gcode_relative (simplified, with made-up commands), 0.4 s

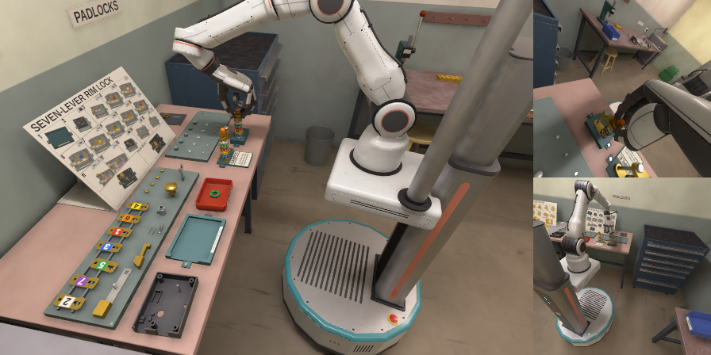R 573 -6 944, -2 -2 -100, -78 -63 3, 18, tips 20 47 176, 34 88 178, 9 85 177, -14 58 83, -30 58 75. Base. Camera 142 845 1443, 26 -72 -65, -93 -36 3

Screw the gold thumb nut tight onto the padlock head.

G91 G1 X-0.3 Y-1.4 Z-0.1 A0.0 B0.2 C-39.4 S3.5
M100 (thumb) 0.7 1.0 -0.5
M100 (ring) 0.5 1.2 -2.5
M100 (little) -0.6 1.0 -2.5
